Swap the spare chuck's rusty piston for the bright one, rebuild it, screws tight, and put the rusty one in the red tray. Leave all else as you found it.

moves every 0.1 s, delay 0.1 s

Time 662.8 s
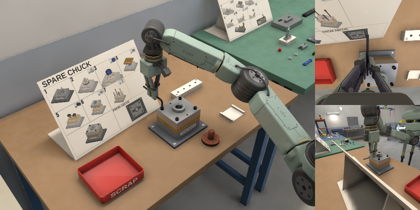C539 R496686495499600499579501562004e576660471

R505500503501513500500
R506500504500516500500
R506500504500516500500
R507500503500516500500
R507501503500516500500
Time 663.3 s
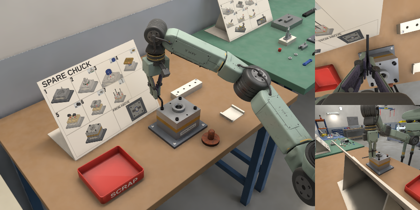C539 R498686496499600499590501544004e578660473

R507501502500516499500
R507501502500517499500
R507501502500517499500
R508500501500517500500
R509500501500518500500
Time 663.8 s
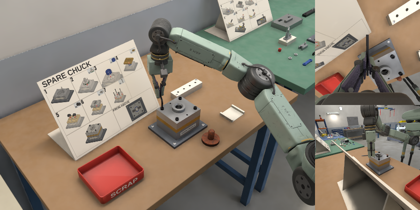C539 R502686497499600499599501516004e582660474

R508500500500518499500
R508500500500517499500
R508500499500517499500
R508500499500518499500
R508500498500518499500
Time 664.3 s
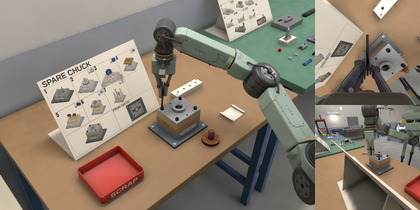C539 R505686497499600500599501487004e587659476

R506500499500514499500
R505500499500510499500
R505500499500509500500
R504500499500508500500
R504500498500508499500
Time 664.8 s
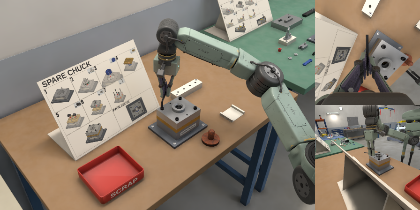C539 R508686497499600501595501468005e590659477

R504500498500508499500
R503500499
hold
hold
R500501500499498499500
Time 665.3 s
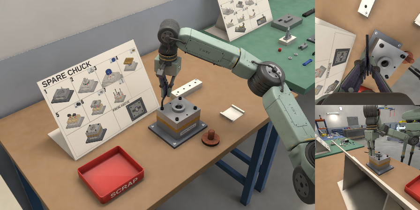C539 R508686497499600501593501462005e591659477

R498501501499493499500
R496501501500489500500
R495501501500488500516
R497501501500492500500
hold
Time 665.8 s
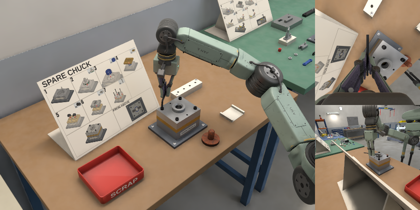C539 R507686497499600500597501475006e588659476

hold
hold
hold
hold
hold
R500501500500501510500
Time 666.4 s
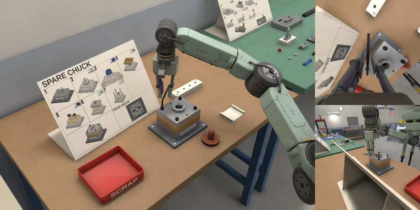C539 R507686497499600500597501477022e588659476

R501501500499502519500
R504501501499503523500
R503500500501502524500
R502500499503502524500
R502499499504502523500e543533509
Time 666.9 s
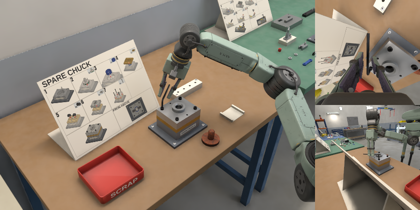C539 R507687497465593502590535475022e607667483

R502500498505502523500
R502501498505502523500
R502500498505501522500
R502500498505501522500
R502501498505502523500
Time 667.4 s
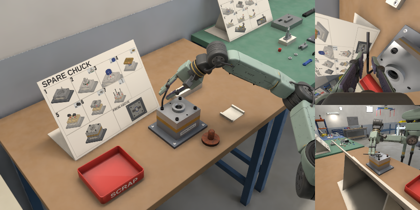C539 R508687496430570512567571477022e629685485

R502501498505502522500
R502501498504501514500
hold
hold
hold
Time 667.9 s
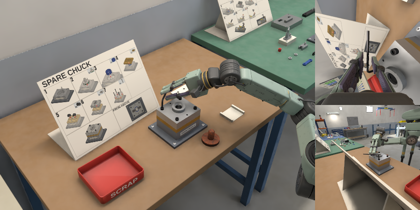C539 R509687495415549518546587481022e640702482

R499500500499499499500
R499500500499499499478
R499500501499500500500
R500500501
hold
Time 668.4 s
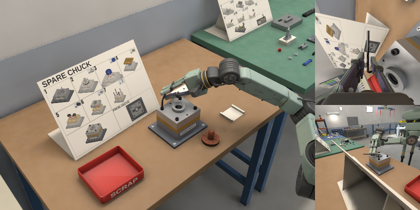C539 R509687496415550516547586480013e639702482

hold
hold
hold
hold
hold
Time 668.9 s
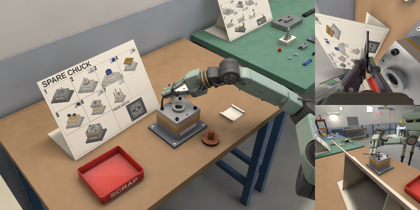C539 R509687496415550516547586480005e639702482

hold
R500494500
R500488500
R501481500
R503479500498502500500
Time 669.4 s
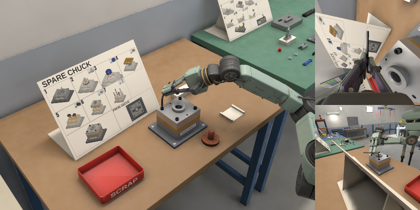C539 R509684496415550516547586480005e639700483

R511483501490509501500
R521488502481516501500
R528494502476519501500
R531497502474521502500
R531499502473522502500
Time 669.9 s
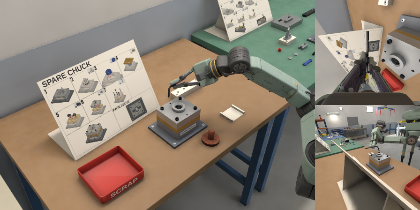C539 R519677496419554521536576445005e642694482

R530499502473522501500
R531500502473523502500
R530501503474524503500
R528503503475524503500
R527505502476525503500
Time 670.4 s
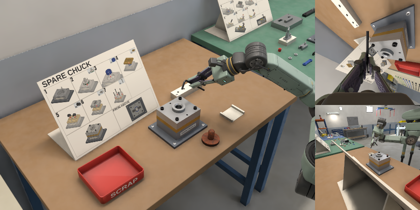C539 R536677498426562526500539408005e653692478

R526506502477526504500
R525506502477527504500
R525507502478527504500
R525508502478527504500
R525508502478527505500
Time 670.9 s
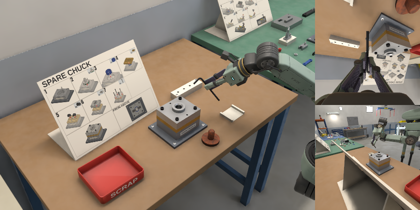C539 R550680499436569532453497412005e661690473

R524508502478528505500
R522509502480527505500
R521511501481528505500
R521511501481529506500
R520512501481530506500
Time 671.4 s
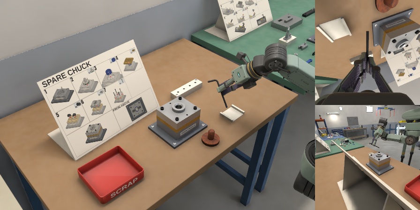C539 R562686500446576535418463456005e669689468

R518513501483529506500e509501493
R517514502484530506500e507501494
R516515502484531507500
R515516501485531507500
R515520500485531506500
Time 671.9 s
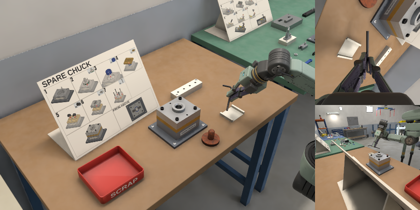C539 R571693500457582538417447518005e674689464

R515524501486530506500
R512526501488525505500
R509527500491519504500
R505527500495512502500
R502523500498505501500
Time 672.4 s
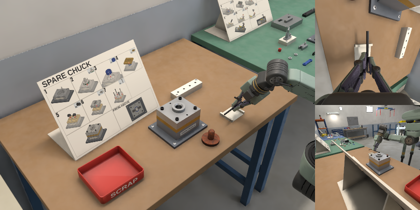C539 R578707501466586538441450563005e678692461

R501513500
hold
R500500499
hold
hold
R500502500
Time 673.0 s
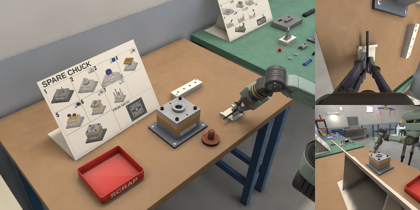C539 R578712501467586538443450565005e679696459

R501504500499500499500
R501504500
R500504500
R500504500500501500500
R500504500
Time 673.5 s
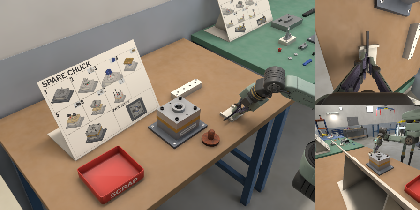C539 R578714501468587537442451565005e679696459

R500505499
R500504500
R500502500
R500500500
hold
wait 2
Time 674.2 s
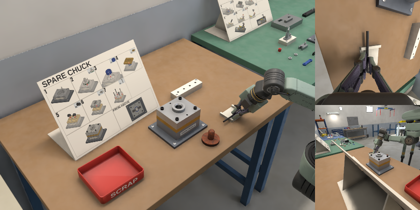C539 R578715500468587537443451566005e679697459

hold
hold
R500500500500500500510
R500500500500500500509
hold
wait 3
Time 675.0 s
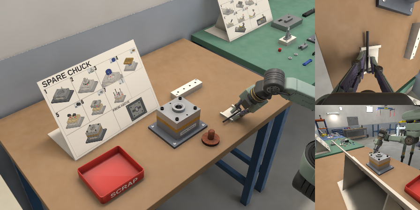C539 R578715500468587537443451566015e679697459

R503491496
R504482491499498499524
R495480483497494495500
R482484476495488491500
R472488470493484488500
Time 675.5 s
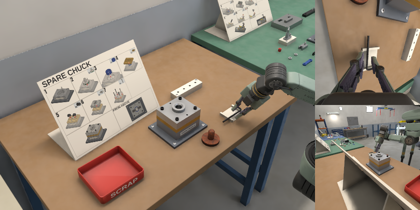C539 R577708495470590533436456563024e678692460

R467491467491482487500
R463491466491480486500e453455525
R464491467491480486500e451455520
R465490466491480486500
R467492469492482487500
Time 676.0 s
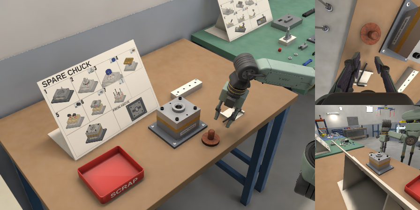C539 R559703477487599510410484540039e656671474

R474496476494486490500
R483499484495491493500
R492501492497495497500
hold
hold
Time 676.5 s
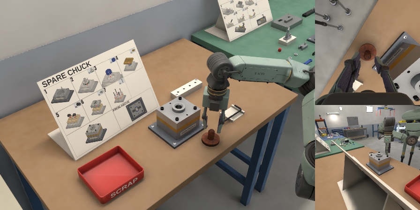C539 R549701468500600500403500523039e635664480

R500500500
R499501500
R499508500
R500516500
R500519500
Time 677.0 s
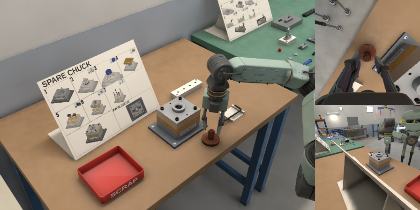C539 R549704468500600500403500523039e636664480

R499516500
R500510500
hold
hold
R500500500501500500461
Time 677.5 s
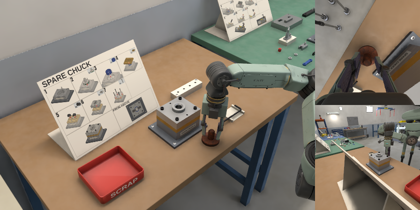C539 R549710468500600500403500523039e636667480

hold
hold
hold
hold
hold
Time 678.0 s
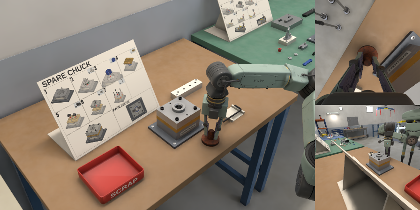C539 R549710468500600500403500523023e636667480

hold
hold
hold
hold
R500488499
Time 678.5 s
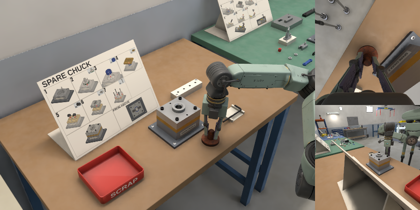C539 R549710468500600500403500523023e636667480

R500476499e496491498
R500465500e494487497
R500460500
R500458500
R499459500
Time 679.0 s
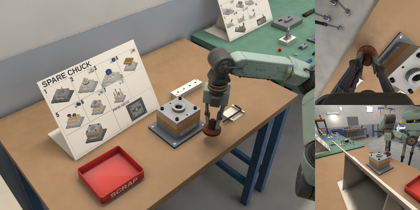C539 R549694467500600500403500523022e635662479

R498460500
R495462498
R485467492500498500500
R473475487500497500500
R462486482500496500500e459488498
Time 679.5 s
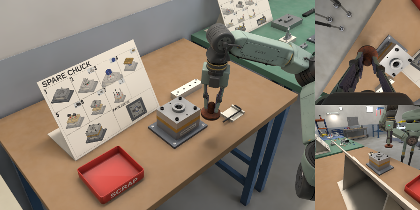C539 R544675465500600500402500521022e628651475

R455494479500495500500
R452499478500494500500
R452500477500494501500
R453499478501495501500
R453499478501495501500
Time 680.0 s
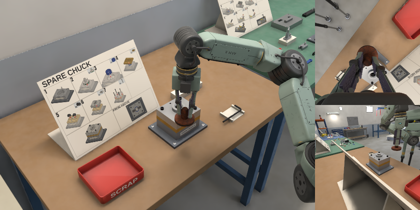C539 R520673454501600500401501511022e604645473

R452499477500494501500
R453499478500494501500e453503484
R453499478500494501500
R453499478500494501500
R453499478500495501500
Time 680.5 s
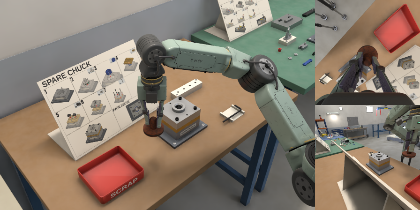C539 R494673442501600500400501500022e578645464

R453499478501495501500
R453500478501494501500
R455501479500495501500
R464509483500496501500
R475517489501497501500
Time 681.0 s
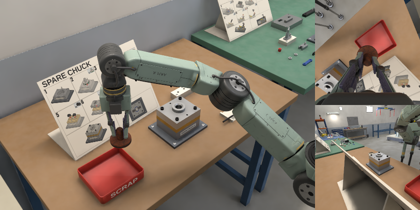C539 R469674430501600499400501491022e553647444

R487524495
R495528499
R500530501
R501528501
R501526500
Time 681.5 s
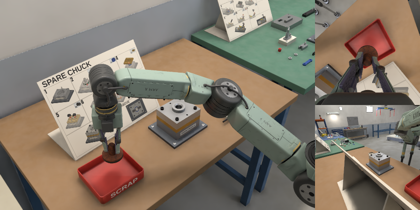C539 R464689428500600500401500489022e549653444

R500521500
R500511500
hold
R501498500
hold
R500500500
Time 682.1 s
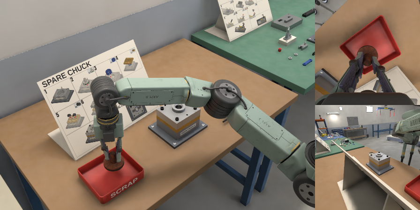C539 R464697428500600500401500489022e549657448

R500508500
R500516500
R500520500
R501519500
R501515500
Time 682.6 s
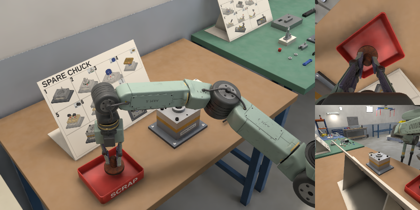C539 R464703428500600500401500489022e550660450

R500511500
R500506500
hold
hold
R500501500500500500522
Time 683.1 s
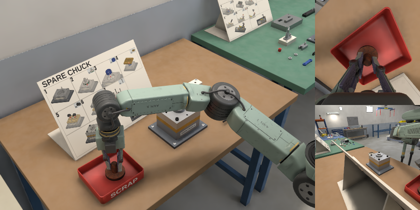C539 R464709428500600500401500489022e550662452

hold
hold
hold
hold
hold
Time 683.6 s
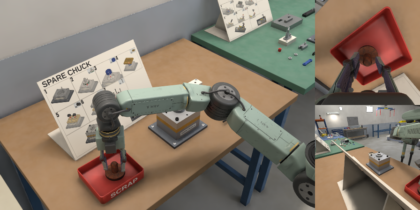C539 R464709428500600500401500489045e550663452

R500494500
R500482500
R501471501500500500540
R504465504500500500540
R510466510500500500540
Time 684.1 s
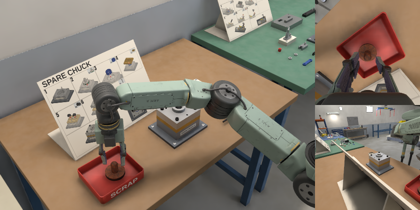C539 R464700428500600500401500489047e550659450

R517469518500500500539
R523474524
R526477527
R524480525
R519485520
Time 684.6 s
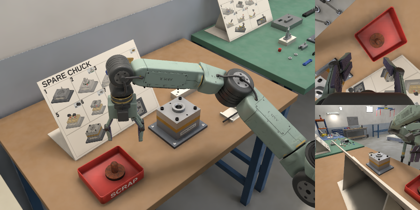C539 R475685440499600500401499489088e559652455

R513490513
R506496506
hold
hold
hold
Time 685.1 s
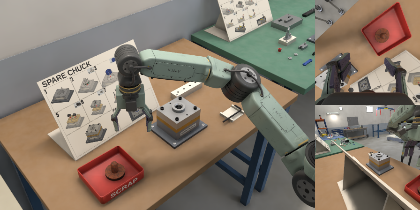C539 R480681444500600500401500489089e564649458

hold
hold
hold
hold
hold
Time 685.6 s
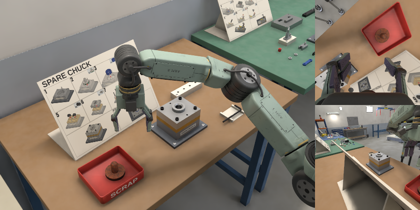C539 R480681444500600500401500489089e564649458

hold
hold
hold
hold
hold
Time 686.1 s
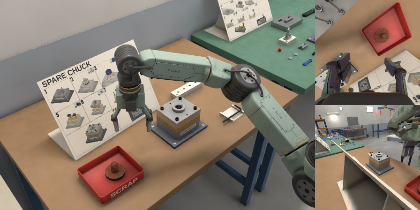C539 R480681444500600500401500489089e564649458

done
